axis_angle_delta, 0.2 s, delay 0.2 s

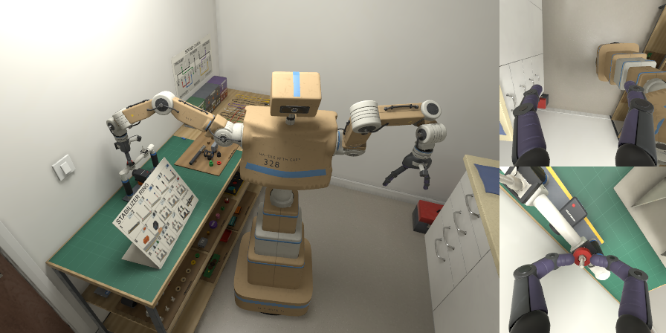R 36 -783 202, 0 0 -100, 81 58 0, 21, tips 0 -20 130, 0 18 130. L 223 454 384, 0 0 -100, 0 -100 0, 126, tips 0 75 146, 0 -74 147. Base. Camera 1108 -44 1164, -76 -9 -65, -12 99 1

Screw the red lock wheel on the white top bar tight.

right position: -0.1 -0.1 -0.1; rotation: 0.00 0.00 -1.00 52.2; gripper: 0.6; thumb: 0.0 0.4 -0.2; index: 0.0 -0.9 -0.4
left position: 0.0 0.0 0.0
